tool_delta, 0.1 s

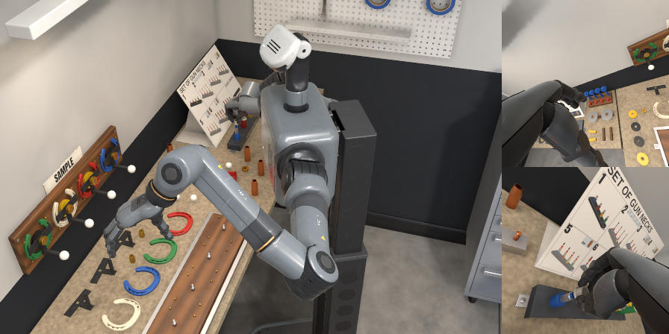R -103 1329 1973, 10 98 17, -72 -4 69, 11, tips 17 35 123, 25 63 124, 6 61 125, -13 42 57. L -267 887 869, 0 100 0, 99 0 14, 96, tips 17 13 122, 29 -106 123, 6 -107 125, -18 -107 121. Base. Camera 2318, -2 63 78, 100 3 0

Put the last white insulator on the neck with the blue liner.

R501501504501501500489t501512496i499493498m500495498r500499500 L500500500
